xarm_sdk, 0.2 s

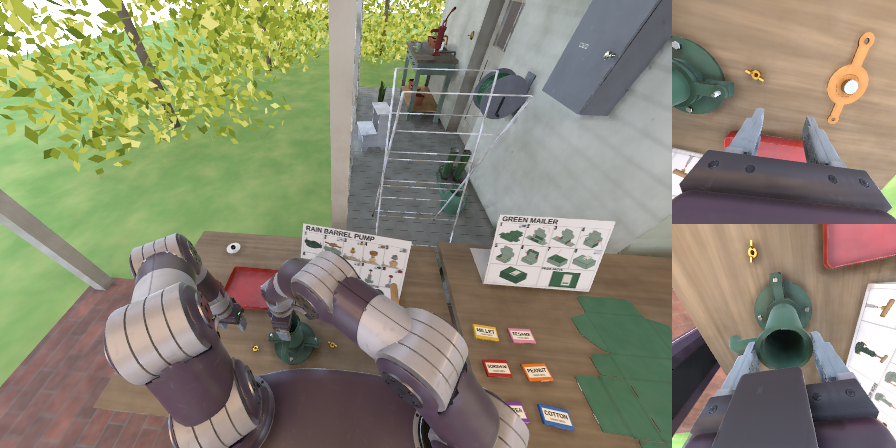R 316 186 171, 0 0 -100, 100 -1 0, 74. L 316 385 114, 0 0 -100, 0 100 0, 55. Base. Camera 22 10 955, 69 6 -72, 9 -100 0
right.set_servo_cartesian([316.0, 186.4, 171.3, 179.8, -0.2, 89.6])
right.set_gripper_position(667)
left.set_servo_cartesian([316.3, 384.9, 114.4, 179.9, 0.2, 179.8])
left.set_gripper_position(496)
base.move(0.0, 0.0, 0.0)

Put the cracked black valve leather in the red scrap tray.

right.set_servo_cartesian([315.9, 185.8, 197.6, 179.9, -0.5, 89.6])
right.set_gripper_position(576)
left.set_servo_cartesian([316.0, 360.2, 118.4, 180.1, -1.1, 179.3])
base.move(0.1, 0.0, 0.0)
